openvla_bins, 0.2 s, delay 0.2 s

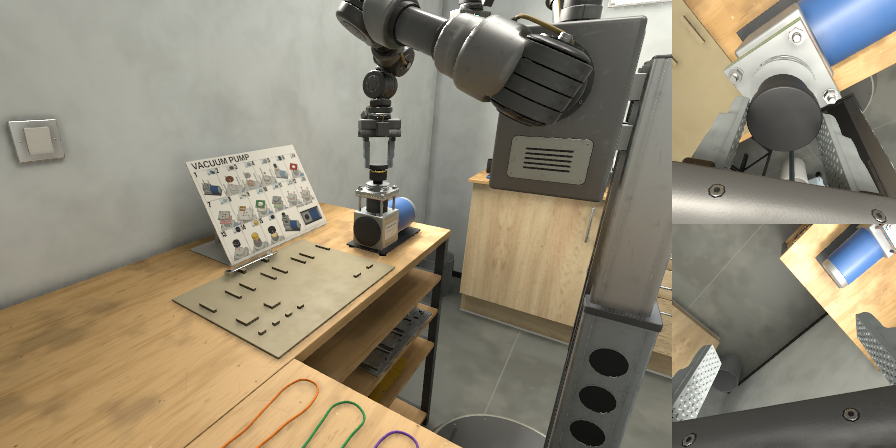R 377 -482 1081, -1 94 34, -91 13 -39, 110. L 120 -171 1051, 1 97 26, 99 -5 14, 55. Base. Camera 444, 0 -94 -34

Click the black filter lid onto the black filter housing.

128 128 128 128 128 128 255 129 129 127 130 128 128 106 128 128 128
